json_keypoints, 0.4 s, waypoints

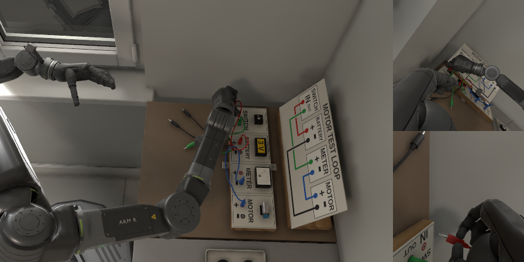R 695 -29 84, 75 -4 -66, 6 100 1, 0, tips 17 35 106, 19 55 108, 6 45 62, -10 43 56, -22 42 51. L 310 166 190, 7 -99 -15, -100 -7 -6, 96, tips 15 12 123, 21 -106 124, 4 -106 125, -13 -107 122, -28 -104 102. Base. Camera 132 -564 1202, 31 40 -86, 84 -54 6
{"right": {"points": [605.2, -23.4, 163.2, 694.6, -38.7, 84.1, 695.9, -18.7, 84.2], "thumb": [17.3, 35.0, 105.9], "index": [18.9, 55.2, 107.9], "middle": [6.4, 45.0, 62.5], "ring": [-10.0, 42.5, 55.9], "little": [-21.8, 41.7, 50.9]}, "left": {"points": [301.1, 284.6, 207.7, 252.4, 162.4, 186.4, 367.9, 170.1, 193.4], "thumb": [15.0, 12.0, 123.1], "index": [21.1, -105.7, 124.2], "middle": [4.0, -106.2, 125.3], "ring": [-12.5, -106.9, 121.5], "little": [-28.2, -104.4, 102.2]}, "base": [0.0, 0.0, 0.000]}

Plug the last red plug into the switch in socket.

{"right": {"points": [618.1, -34.7, 124.4, 721.1, -50.9, 64.2, 722.2, -31.0, 64.1], "thumb": [18.3, 47.0, 99.9], "index": [20.8, 43.2, 100.9], "middle": [6.4, 45.5, 62.7], "ring": [-10.0, 43.5, 55.9], "little": [-21.4, 41.7, 50.8]}, "left": {"points": [301.1, 284.4, 207.7, 252.3, 162.2, 186.4, 367.8, 169.9, 193.4]}}
